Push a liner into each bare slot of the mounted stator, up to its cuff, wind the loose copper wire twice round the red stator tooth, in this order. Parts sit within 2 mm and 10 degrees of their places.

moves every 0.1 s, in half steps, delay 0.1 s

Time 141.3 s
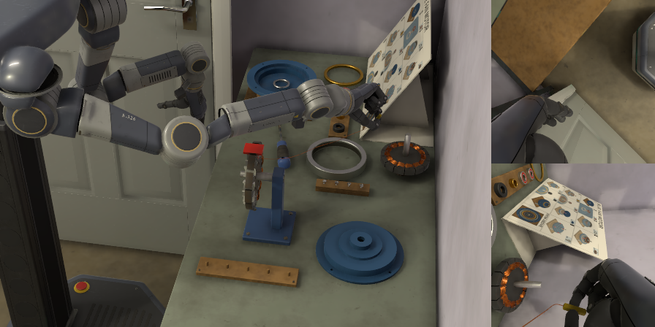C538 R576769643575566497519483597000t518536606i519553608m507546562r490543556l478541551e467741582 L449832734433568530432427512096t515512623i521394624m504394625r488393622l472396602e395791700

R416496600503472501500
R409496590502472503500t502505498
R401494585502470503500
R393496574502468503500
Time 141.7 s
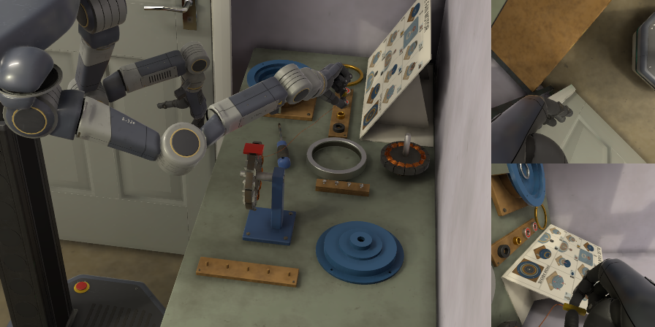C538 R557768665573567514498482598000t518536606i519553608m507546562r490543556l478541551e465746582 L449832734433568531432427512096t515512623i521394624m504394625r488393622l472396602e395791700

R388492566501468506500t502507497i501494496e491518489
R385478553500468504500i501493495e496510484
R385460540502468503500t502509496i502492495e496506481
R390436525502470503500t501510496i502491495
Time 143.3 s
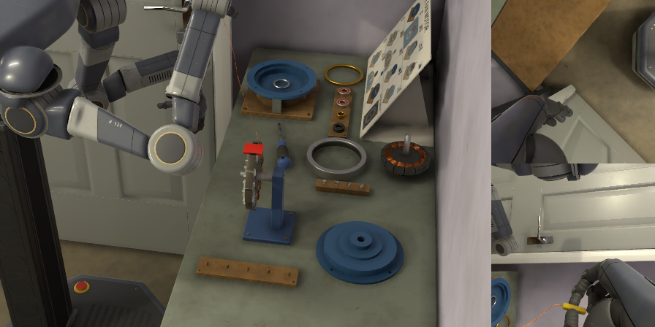C538 R489703654550566556440479577000t519537606i520553608m507546562r490543556l478541551e466729559 L449832734433568530432427512096t515512623i521394624m504394625r488393622l472396602e395791700

R401494422497482499500
R391526442496480500500e473536460
R388552460494480501500e471550468
R394574475495480503500e468566479
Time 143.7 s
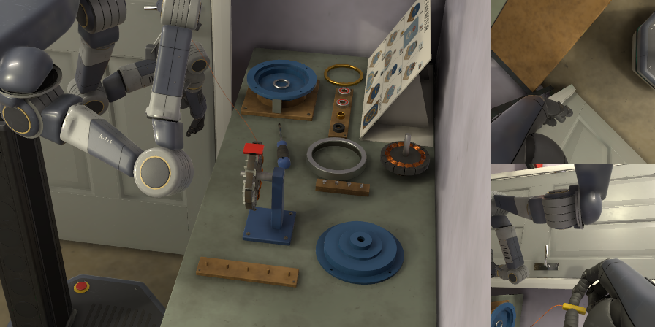C538 R467705639542567561430482569000t519537606i520553608m507546562r490543556l478541551e461734549 L449832734433568531432427512096t515512623i521394624m504394625r488393622l472396602e395791700

R403586483495480503500e463578484
R414598486493480504500e456586491
R424606488494480506500e443592497
R435612486491480505500e431598500
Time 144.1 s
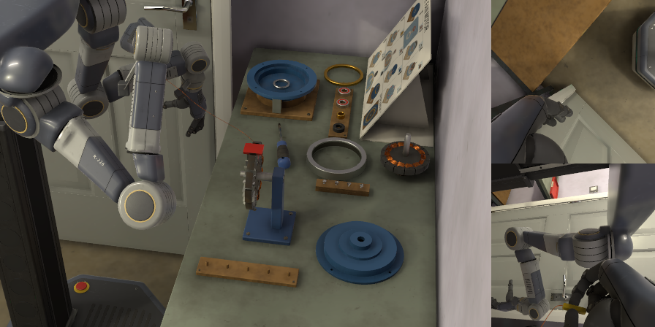C538 R447726635532570563421483559000t519537606i520553608m507546562r490543556l478541551e452750545 L448832734433568531432427512096t515512623i521394624m504394625r488393622l472396602e395791700

R445618483489484501500e417598503
R453622478489488497500e398598507
R461622471488488491500e381594517
R472622463486488487500e365586533
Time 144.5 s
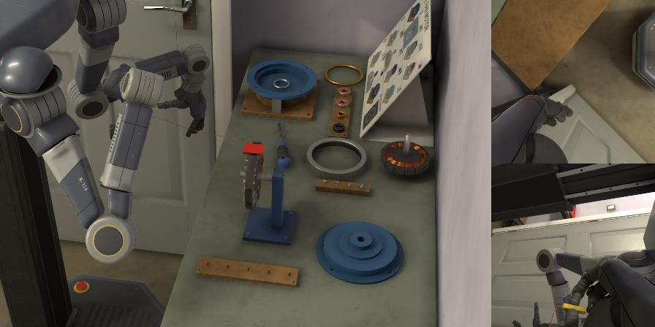C538 R436752631526574562415487550000t518537606i520553608m507546562r490543556l478541551e433773545 L449832734433568530432427512096t515512623i521394624m504394625r488393622l472396602e395791700

R481616453486490487500e357574548
R485580442489494492500e383548545
R489544428491500496500e419514507
R495526418491506500500e437486457
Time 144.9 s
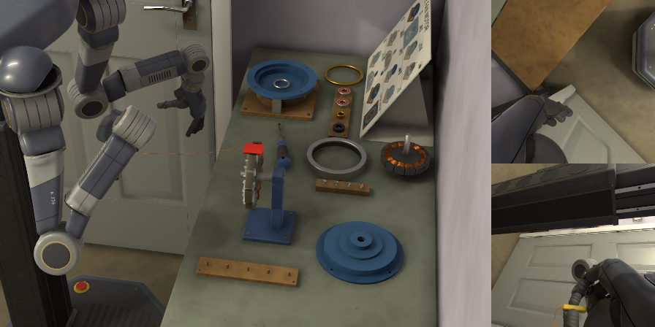C538 R432773620528577558411498546000t518537605i520553608m507546562r490543556l478541551e403789555 L448832734433568530432428512096t515512623i521394624m504394625r488393622l472396602e395791700

R501510403492510502500e445462419
R504494397493514504500t504508496i501491494e447438397
R506488412493512504500t504507497i501492495e455430404
R506488437495510503500t503508496i501491494e467438429
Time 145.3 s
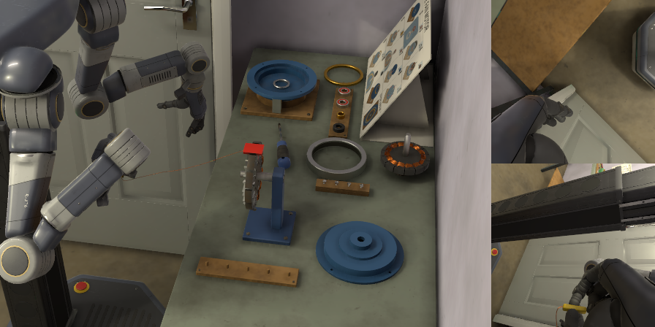C538 R433775599531580551415499553000t519536606i519553608m507546562r490543556l478541551e390781540 L448832734433568531432427512096t515512623i521394624m504394625r488393622l472396602e395791700

R505492468t503510495i501490493e483464461
Rt503509496
Rt502505498i498494495
Rt501504499i500496498
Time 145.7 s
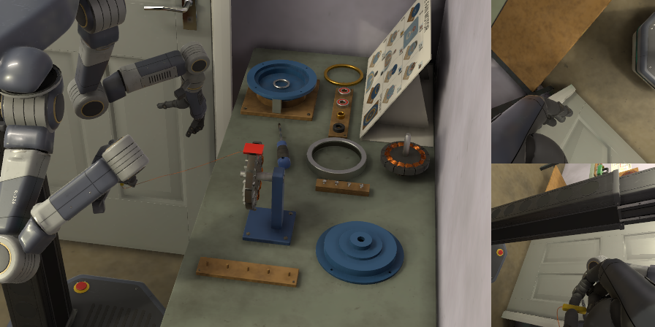C538 R434774592532581549417499555000t519536606i519552608m507546562r490543556l478541551e386773530 L449832734433568531432427512096t515512623i521394624m504394625r488393622l472396602e395791700

Rt501505498
R497498495
R507496468497506502500e485470474
R519492436494512501500e472434447
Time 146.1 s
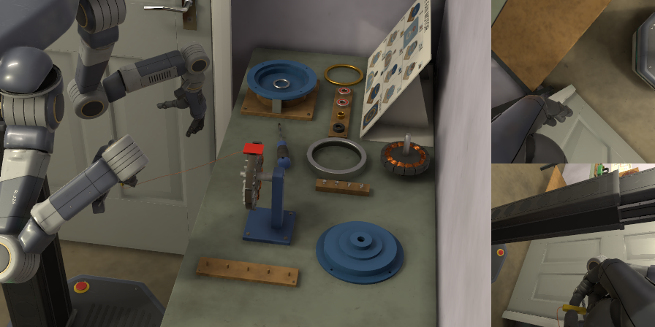C538 R435773591532581549417499556000t519536606i519553608m507546562r490543556l478541551e386773530 L448832734433568531432427512096t515512623i521394624m504394625r488393622l472396602e395791700

R536492409492520502500e467404434
R552492393491526505500i501495497e472384433
R567492391494528501500t501507497i501494496e484392447
R576492395496530497500t502508496i502493495e503432469
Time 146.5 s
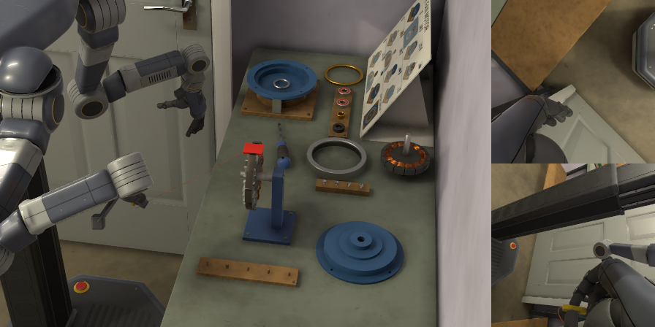C538 R445772570537585538427501568000t518536606i519553608m507546562r490543556l478541551e380753517 L448832734433568531432427512096t515512623i521394624m504394625r488393622l472396602e395791700

R586492404498532492500t503509496i502492495e519472485
R593490413497532486500t503510495i502491495e529490491
R601488423496528484500t503511494i500490493e544488489
R607484433497524486500e559482487
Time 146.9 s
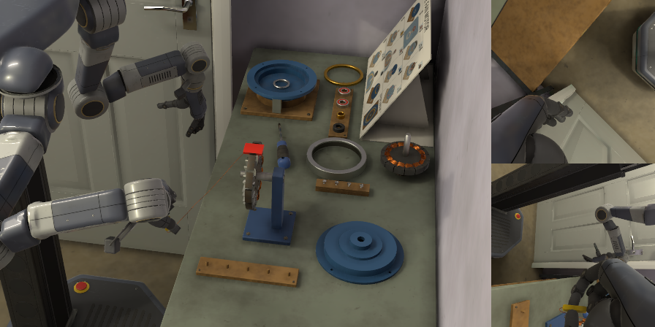C538 R465770550550582527445506583000t518536606i519553608m507546562r490543556l478541551e384743512 L449832734433568531432427512096t515512623i521394624m504394625r488393622l472396602e395791700

R613472448495518487500i502491494e575474487
R612456462495512487500e586466490
R603434479495510487500e581454493
R593412494494510485500e575454499
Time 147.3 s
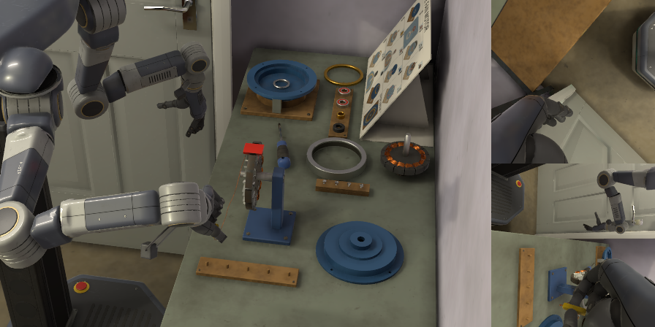C538 R490762539560578519455513589000t520536606i519553607m507546562r490543556l478541551e399737510 L449832734433568531432427512096t515512623i521394624m504394625r488393622l472396602e395791700

R578396511494506485500
R565390525497504486500
R557388539498504488500t500509496i501492496
R550390552497502490500t501510495i502491495e556434514 Le500500500
